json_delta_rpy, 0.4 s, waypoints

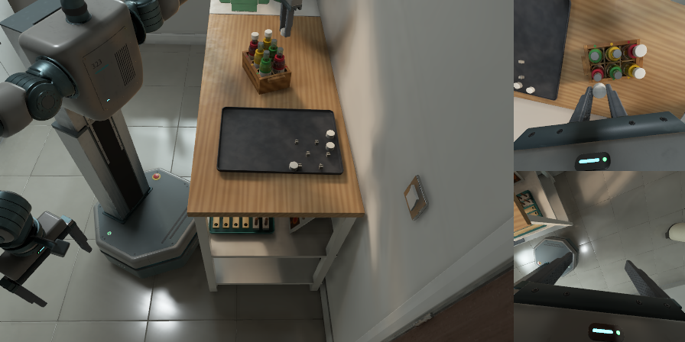R 414 -551 1151, 0 0 -100, 0 -100 0, 128. L 447 612 1123, 0 0 -100, -77 63 0, 32. Base. Camera 903 -629 1941, -24 54 -80, 89 45 4

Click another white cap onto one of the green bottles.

{"right": {"position": {"x": 0.0, "y": -0.1, "z": 0.0}, "rotation": {"roll": 0.0, "pitch": -0.1, "yaw": 0.0}}, "left": {"position": {"x": -54.2, "y": 28.7, "z": -46.6}, "rotation": {"roll": -0.1, "pitch": 0.4, "yaw": 0.0}, "grip": 0.17}, "base": {"forward": 0.0, "left": 0.1, "turn_left": 0.0}}
